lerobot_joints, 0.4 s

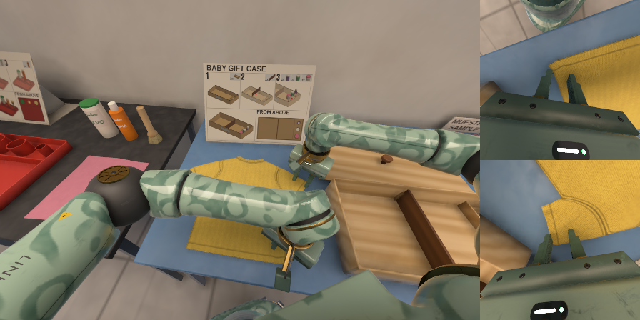R joints 67 67 -70 118 107 -104 -42, 421 -318 32, -1 1 -100, 83 56 0, 31. L joints 85 -20 -100 97 -139 106 28, 250 -160 32, 0 -1 -100, 83 55 0, 30. Torso joints 262. Base. Head -18 48. Camera 173 -25 495, 64 -21 -74, -31 -95 0
{"right_j1.pos": 67.4, "right_j2.pos": 67.4, "right_j3.pos": -70.1, "right_j4.pos": 118.5, "right_j5.pos": 106.9, "right_j6.pos": -103.7, "right_j7.pos": -42.2, "right_grip.pos": 29, "left_j1.pos": 85.4, "left_j2.pos": -19.9, "left_j3.pos": -99.6, "left_j4.pos": 96.6, "left_j5.pos": -138.7, "left_j6.pos": 105.7, "left_j7.pos": 28.0, "left_grip.pos": 27, "t1.pos": 262.4, "forward.pos": 0.0, "left.pos": 0.0, "turn_left.pos": 0.0, "pan.pos": -17.9, "tilt.pos": 48.0}

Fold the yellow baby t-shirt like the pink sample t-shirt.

{"right_j1.pos": 66.7, "right_j2.pos": 67.3, "right_j3.pos": -68.9, "right_j4.pos": 118.1, "right_j5.pos": 107.4, "right_j6.pos": -104.7, "right_j7.pos": -57.9, "right_grip.pos": 26, "left_j1.pos": 82.7, "left_j2.pos": -19.2, "left_j3.pos": -97.9, "left_j4.pos": 97.3, "left_j5.pos": -142.9, "left_j6.pos": 109.7, "left_j7.pos": 41.4, "left_grip.pos": 27, "t1.pos": 262.0, "forward.pos": 0.1, "left.pos": 0.1, "turn_left.pos": 0.0, "pan.pos": -18.0, "tilt.pos": 48.0}
